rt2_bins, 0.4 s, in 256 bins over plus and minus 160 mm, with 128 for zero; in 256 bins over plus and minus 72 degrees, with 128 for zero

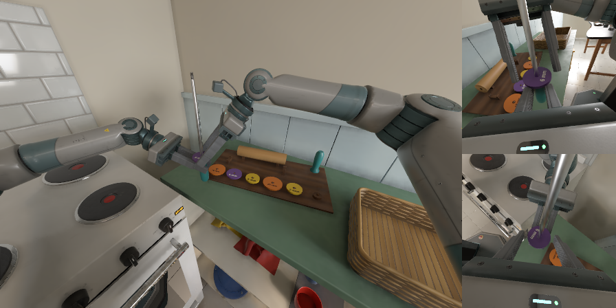R 564 108 151, -3 61 -79, 100 4 0, 80. L 564 105 107, -11 -90 -42, -99 13 0, 25. Base. Head 2 31. Camera 146 5 411, 85 3 -52, 4 -100 0

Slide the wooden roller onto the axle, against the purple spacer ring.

0 158 68 138 110 132 121 96 128 128 128 128 128 128 255 128 128 128 128 128
